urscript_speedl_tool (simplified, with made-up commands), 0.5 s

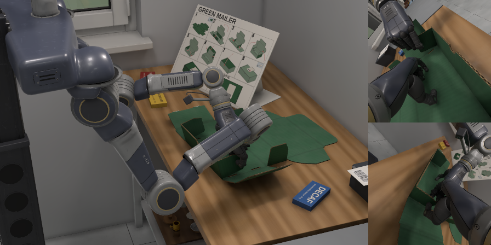R 152 924 1370, 16 98 7, -42 0 91, 1, tips 19 34 106, 19 53 107, 6 46 63, -10 43 56, -22 42 51. L 127 960 1482, 2 100 -1, -43 2 90, 38, tips 15 -11 114, 15 -85 117, 6 -44 74, -10 -40 66, -21 -39 60. Base. Camera 1769, 0 50 87, 100 0 0

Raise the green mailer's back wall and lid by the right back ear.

right: speedl(in_tool([-0.029, -0.003, -0.093, -0.01, -0.04, 0.00]), a=5)
right: rq_move(196)
right: set_thumb([-0.005, -0.026, 0.003])
right: set_index([-0.006, 0.035, 0.000])
right: set_middle([0.000, -0.003, 0.018])
right: set_ring([0.001, -0.004, 0.013])
right: set_little([0.000, -0.004, 0.013])
left: speedl(in_tool([0.000, 0.000, 0.000, 0.00, 0.00, 0.00]), a=5)
left: rq_move(145)
left: set_thumb([-0.003, 0.001, 0.000])
left: set_index([0.000, 0.000, 0.000])
left: set_middle([0.000, 0.000, 0.000])
left: set_ring([0.000, 0.000, 0.000])
left: set_little([0.000, 0.000, 0.000])
set_base([0.000, 0.000, 0.000])
